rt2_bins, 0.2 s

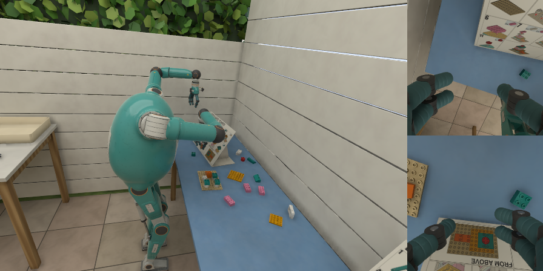R 337 132 141, 0 1 -100, -32 95 1, 45, tips 0 -31 146, 12 30 147, -12 30 146. L 341 469 331, -1 0 -100, 30 -95 0, 50, tips 0 34 145, 12 -33 146, -12 -33 146. Base. Camera -20 -1117 827, 26 87 -42, 97 -24 9

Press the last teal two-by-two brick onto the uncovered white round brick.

0 122 153 125 127 126 182 165 128 128 128 128 128 128 128 128 128 128 128 128 128 128 128 154 128 128 128 128 128 128 128 128 128 128 128 128
